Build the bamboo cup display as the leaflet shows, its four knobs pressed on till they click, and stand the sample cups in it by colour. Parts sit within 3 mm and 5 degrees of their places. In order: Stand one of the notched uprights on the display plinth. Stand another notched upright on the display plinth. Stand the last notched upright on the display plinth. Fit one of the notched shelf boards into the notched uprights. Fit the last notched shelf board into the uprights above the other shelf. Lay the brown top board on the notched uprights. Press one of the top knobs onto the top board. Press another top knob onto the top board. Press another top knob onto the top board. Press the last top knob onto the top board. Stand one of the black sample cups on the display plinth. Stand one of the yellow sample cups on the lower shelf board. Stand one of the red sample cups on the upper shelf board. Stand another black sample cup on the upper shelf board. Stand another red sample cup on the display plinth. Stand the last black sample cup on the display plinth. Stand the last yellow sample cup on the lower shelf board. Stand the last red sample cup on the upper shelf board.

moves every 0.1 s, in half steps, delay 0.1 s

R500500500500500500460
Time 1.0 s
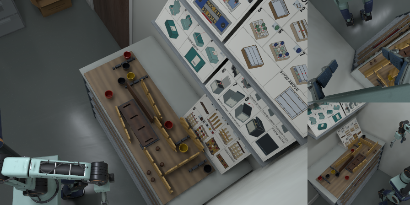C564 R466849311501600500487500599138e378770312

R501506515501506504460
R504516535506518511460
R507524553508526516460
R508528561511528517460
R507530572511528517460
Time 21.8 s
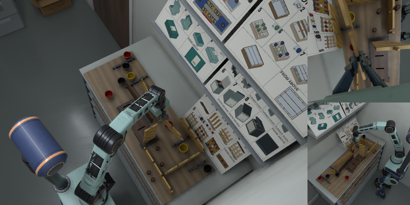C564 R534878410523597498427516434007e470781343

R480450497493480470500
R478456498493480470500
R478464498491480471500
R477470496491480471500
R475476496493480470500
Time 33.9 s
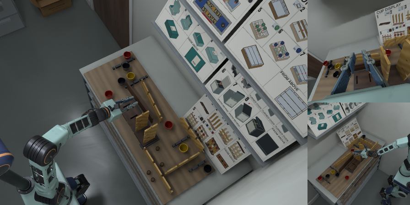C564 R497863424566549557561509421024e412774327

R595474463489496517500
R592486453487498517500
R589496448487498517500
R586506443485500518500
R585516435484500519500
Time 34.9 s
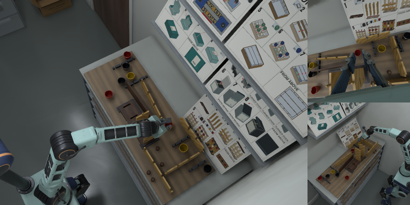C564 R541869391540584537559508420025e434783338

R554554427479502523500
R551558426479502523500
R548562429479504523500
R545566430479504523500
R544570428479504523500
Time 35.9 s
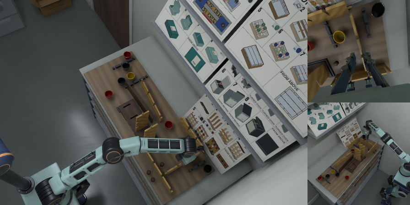C564 R563903354500600501552501415025e476825344

R504506494
hold
hold
hold
hold
R498524505
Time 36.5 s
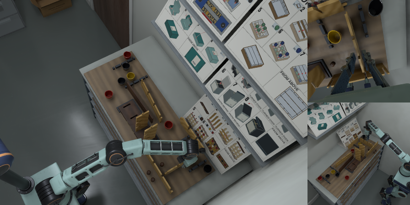C564 R564904353499600500552501415025e477827343

R497552510
R498568507
R501566502
R499554498
R500538500
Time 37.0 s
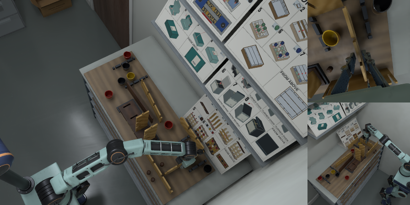C564 R563919355499600500552501415025e478832346

R500518500
hold
hold
R500500500500498500476
R500500500
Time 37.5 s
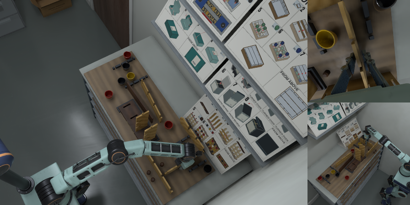C564 R563922354499600500553501415024e478833346

hold
hold
hold
hold
hold
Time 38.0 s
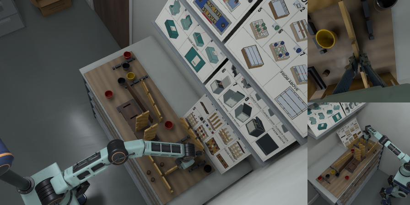C564 R563922354499600500553501415007e478833346

hold
R500474500
R500448500
R500432500
R498432501
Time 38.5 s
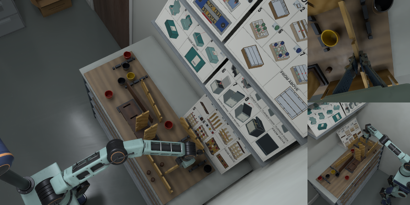C564 R563913355500600500553500415007e477830345

R494430502499502498500
R487430505499504496500
R471424515498504488500
R453422524495506481500
R436418530495506476500e385406553
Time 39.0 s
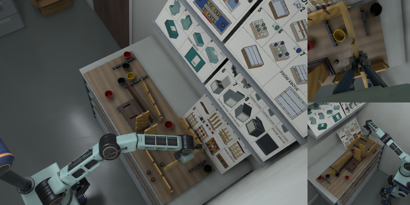C564 R557893358509600499550495413007e464813351

R433422531496506478500e380420544
R431428532497506480500e381432531
R428432535499504479500e379446530
R425436538501502478500e372460530
R423440541501502478500e373472526
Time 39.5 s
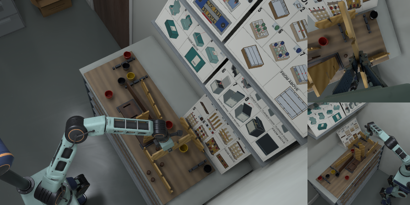C564 R540875366529596497544484412007e437797359

R423444541501500478500e372486524
R421446546502500478500e373488513
R421452551502498478500e375498508
R421456552504498477500e374514510
R421462557506496476500e377520503
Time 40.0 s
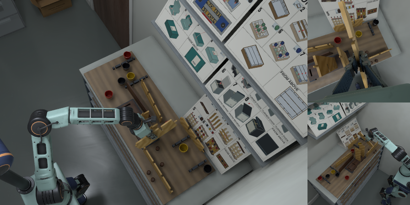C564 R516859380551586501540478411007e394792363

R419468564508494476500e379522491
R422478567510494475500e384530487
R426488572512492474500e391538487
R428498578515490471500e396544485
R432510581517490470500e406548483
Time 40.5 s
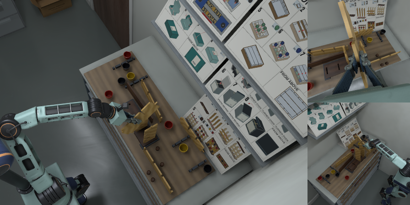C564 R495854399571569515541477412007e363801360

R441526582517490472500
R453538579520490473500
R461550580523488475500
R468556576523488475500
R478568574523488476500
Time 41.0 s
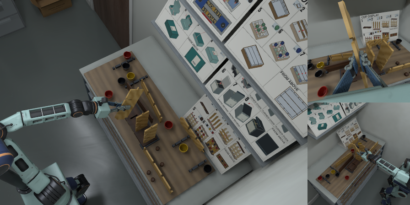C564 R483864419583547531543483412007e349812358

R484574572523488476500e560464523
R489574568524488478500e562494546
R490576570527486480500e544544567
R495582568527486481500e527590578
R499582562525488482500
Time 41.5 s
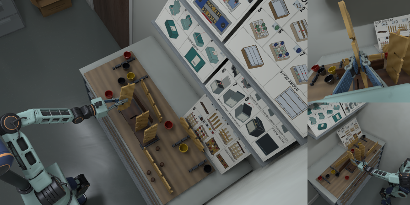C564 R480887440586515549550494414007e359822373

R503572548522490485500
R504556535516494490500
R504530518509496495500
hold
R500500500
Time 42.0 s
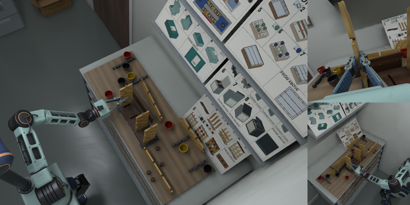C564 R481899447584500554554501416007e361841382

hold
hold
R501504497
R503508497
R503510497
R502510495498500501500
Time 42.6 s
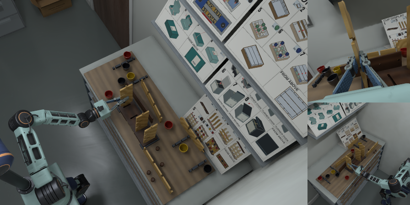C564 R481900447584501554554501416007e362842383

R502510495
R501510497
R500510500
R499506503
R496502506
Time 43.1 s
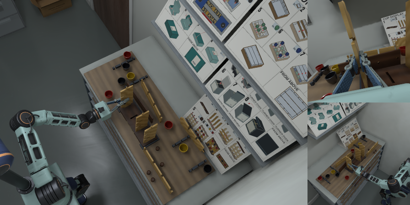C564 R482903446584501554554500416007e362843383

R495502508
R495500508
R496502506
R498504501
R501508497e498508501
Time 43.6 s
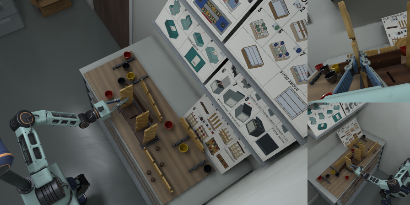C564 R481903447584501554554499416007e362844383

R501510497e496514501
R501510497e499514503
R500510500e503508503
R500508500
R500504500
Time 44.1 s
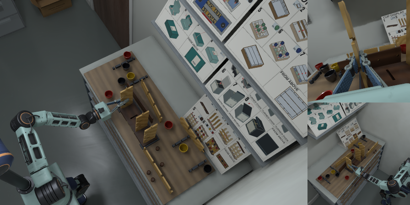C564 R481906447584501554554500416007e362847384

hold
hold
R500500500500500500510
R500500500500500500506
hold
hold
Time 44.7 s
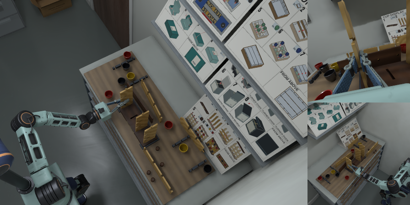C564 R481907447584501554554500416013e362847384

R492500495500500500533
R472500483
R455500472
R446500464
R445500461500502500500e454488468
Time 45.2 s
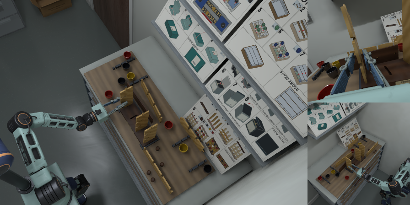C564 R474907442584501554554500416043e355844380

R446500458501504502500e455484465
R456498456503508508500e469468469
R477496455504514518500e488444473
R493494452505520526500e506426476
R502492448505522530500e516414475
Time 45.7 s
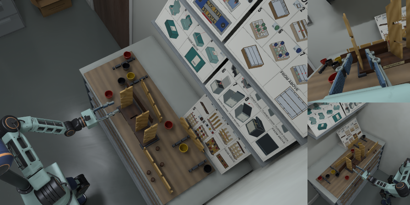C564 R463906430587508548548507412046e349832371

R508492448505522530500
R513490444507522530500
R515490441507522530500
R518490440507522530500
R520488439505522530500
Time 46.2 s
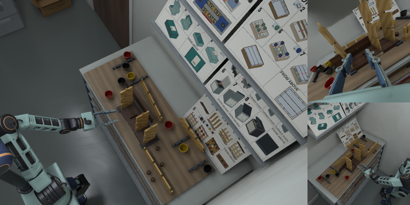C564 R465903415590532531525523406046e358809364

R523488436504522528500
R525488435506522528500e554430461
R527488435507522530500e561432456
R527486435504522528500
R528486432504522528500
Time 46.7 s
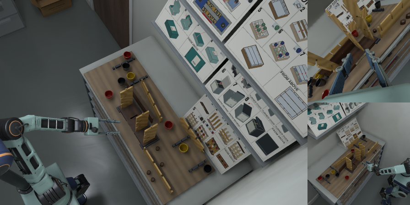C564 R472899398582555516498532405046e375789352

R528486432505522530500
R530486431505522530500
R529486434507522530500
R527488435506522528500
R527486435504522528500
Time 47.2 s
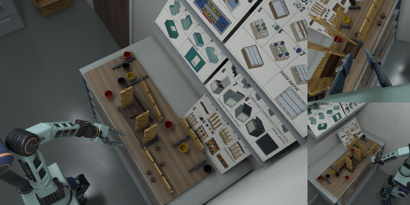C564 R479895381568573506473533410046e394776335

R528486436505522530500
R525486440505522530500
R521488441504522528500
R520488444504520528500
R519488446503518526500
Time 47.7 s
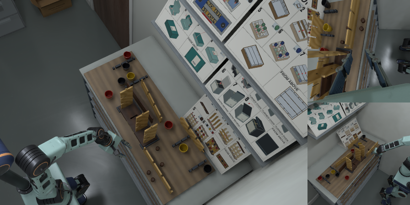C564 R486891364546589499446526420046e407771318

R514490457503514520500
R507494478502508510500
hold
hold
hold
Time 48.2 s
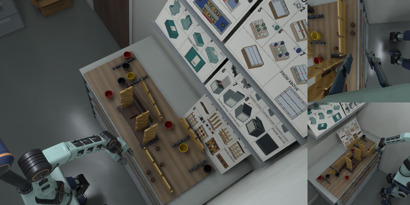C564 R489889355532595497435520427046e410771315

B502498500
B510493500
B521486500
B533479500
B542474500
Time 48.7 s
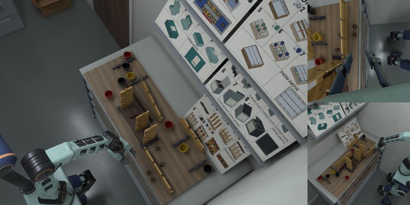C564 R497889355533594497435520427046e420771315

R502502499 B547470500
B546470500
B543472500
B536477500
B526483500
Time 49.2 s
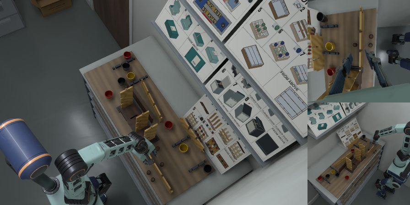C564 R526889355532595497435520427046e448771315

B513491500
hold
hold
hold
hold
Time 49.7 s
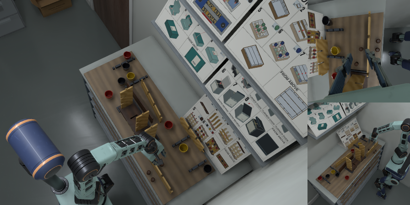C564 R532889355532595497435520427046e452771315

hold
R513504519500500500478
R526508537501500502500
R530508547505502509500
R527506543513506519500
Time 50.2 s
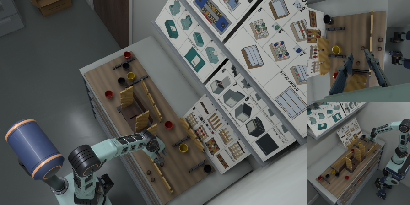C564 R536891360531595497434519427029e454773326

R524506542520508525500
R524508542520508527500
R529506545523508528500
R534508547523508528500
R542510551523508528500
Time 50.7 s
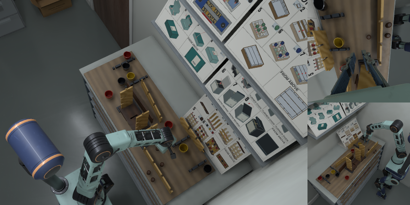C564 R543893372508599512425514435024e469780337

R549512557523508528500
R559516561521508528500
R567518565520508527500
R574520567520508525500e602586528
R575520566519508523500e599596521
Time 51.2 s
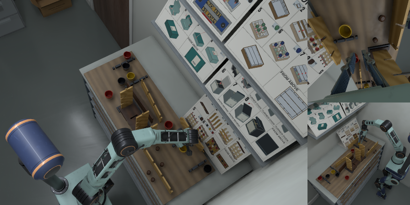C564 R559897389483594531418504443024e496798347

R577522565515506518500e594604512
R578522561511504513500
R566520550507504506500
R551516539
R528508524504502499500
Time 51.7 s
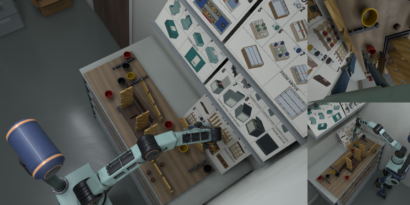C564 R578902404472587541416498446024e517826348

hold
hold
R500498500
R501504502
R500526506499500498500
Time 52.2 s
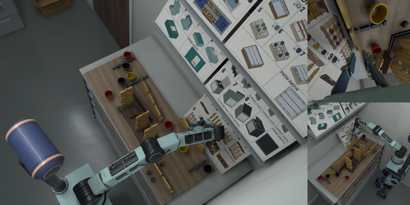C564 R581903406473586542415499447024e518828348

R496550512500500496500
R495568515
R494568513
R495556508
R496538506
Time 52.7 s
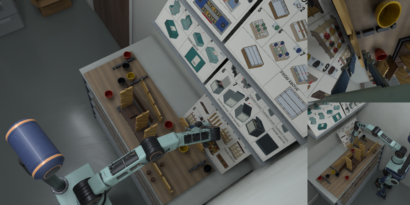C564 R579918409474587542415501447024e518833350

R499518503
R500506500
hold
R500500500500500500476
hold
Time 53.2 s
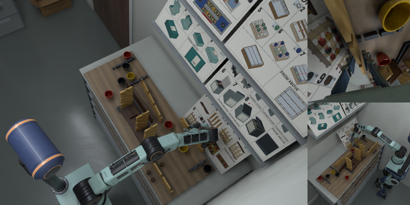C564 R579922410474587543415501447024e518834351

hold
hold
hold
hold
hold
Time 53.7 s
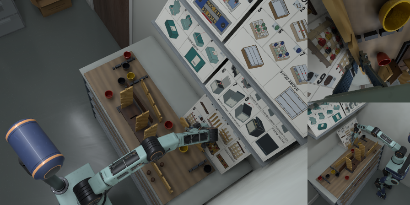C564 R579922410474587542415501447007e518834351

hold
hold
Re502496493
Re506490483
Re509492478
Re512492474
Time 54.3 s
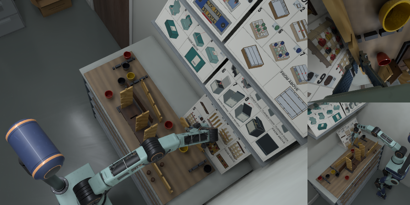C564 R579922410475587543415501447007e520833348

R500480500e506486476
R500454500e496476484
R493438498
R482436496500500500500
R457438494
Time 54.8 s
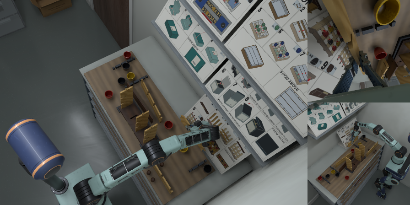C564 R577910409475587543415502447007e518824344

R431436491
R416432493
R418426496
R422422501497496499500
R425422504496494495500
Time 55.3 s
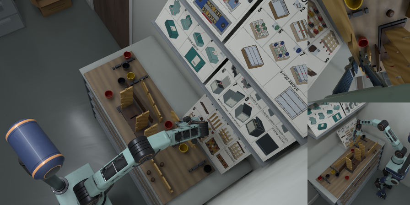C564 R557891408476587543415503447007e501798340

R433428508495488487500
R445440507494482477500
R453450507492480473500
R458452507491478471500
R459454509493478470500
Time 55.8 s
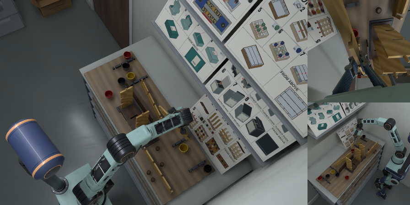C564 R541875411489593535427516434007e481784336

R459456509493478470500
R459458509493478470500
R459460509491478471500
R459464511491478471500
R462466512493478470500
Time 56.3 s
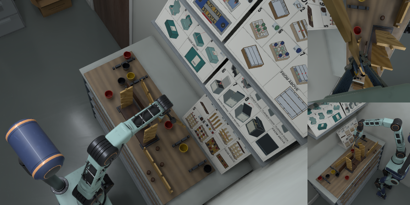C564 R530863413510595528449529419007e465776330

R462468512493480469500
R462472512493480469500
R462476512493478470500
R464482511491478471500
R464486513493478470500
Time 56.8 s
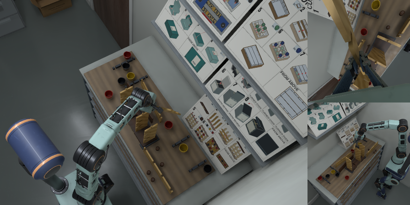C564 R519856417532591526477534409007e455773323

R465490515493478470500
R466496512493478470500
R468504512493480470500
R469510514493480469500
R469514514493478469500
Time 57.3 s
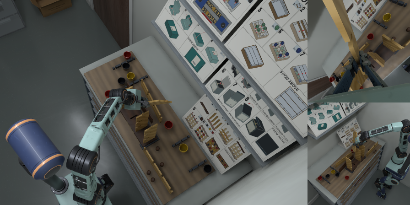C564 R510856421551581529506531405007e450772320

R471524513493478470500
R473530514493478470500
R473538514493478469500
R475544513493480469500
R477554513493480470500
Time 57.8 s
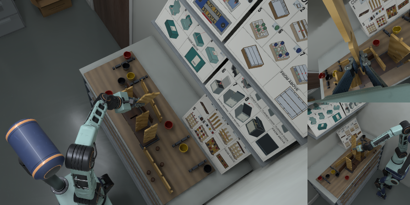C564 R502866424566566536532518407007e448772325

R477564513493478470500
R477574513493478470500
R480584514494480472500
R481594513495484481500
R484600510498490488500
